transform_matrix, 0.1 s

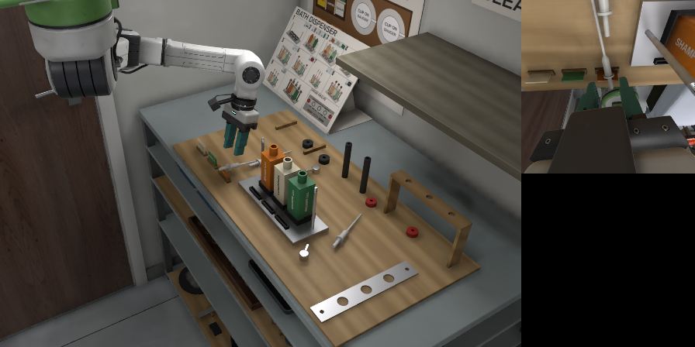R 715 147 103, -26 -4 -97, 16 -99 0, 36. Base. Camera 154 -934 950, 41 68 -61, 86 -51 0
matrix: 0.953 0.165 -0.256 0.715 0.160 -0.986 -0.041 0.147 -0.259 -0.002 -0.966 0.103; gripper: 0.036
base: 0.000 0.000 0.000

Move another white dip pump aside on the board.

matrix: 0.954 0.163 -0.252 0.715 0.159 -0.987 -0.038 0.147 -0.254 -0.004 -0.967 0.091
